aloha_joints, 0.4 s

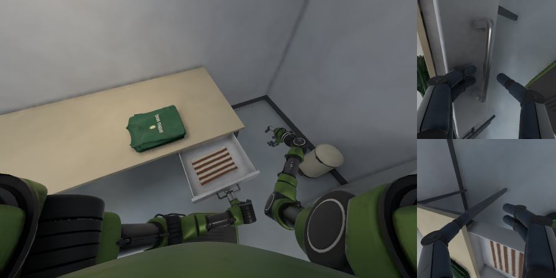R joints 31 11 80 -115 56 -74, 628 -395 847, 46 18 -87, -81 -32 -50, 58, tips 0 -38 145, 12 37 147, -12 37 146. L joints -77 6 72 -10 -80 101, 288 -122 720, 71 29 -64, -60 -24 -77, 36, tips 0 27 145, 12 -26 146, -12 -26 146. Torso joints 655. Base. Head 0 57. Camera 102 -2 1647, 54 0 -84, 0 -100 0
[-1.341, 0.098, 1.257, -0.175, -1.389, 1.765, 0.29, 0.000, 0.027, 0.145, 0.012, -0.026, 0.146, -0.012, -0.026, 0.146, 0.549, 0.196, 1.398, -2.014, 0.981, -1.297, 0.46, 0.000, -0.038, 0.145, 0.012, 0.037, 0.147, -0.012, 0.037, 0.146, 0.655, 0.000, 0.000, 0.000, 0.001, 1.002]

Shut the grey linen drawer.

[-1.334, 0.099, 1.247, -0.175, -1.377, 1.758, 0.27, 0.000, 0.025, 0.145, 0.012, -0.023, 0.146, -0.012, -0.023, 0.146, 0.549, 0.196, 1.397, -2.014, 0.980, -1.298, 0.46, 0.000, -0.038, 0.145, 0.012, 0.037, 0.147, -0.012, 0.037, 0.146, 0.655, 0.000, 0.000, 0.000, -0.001, 1.003]
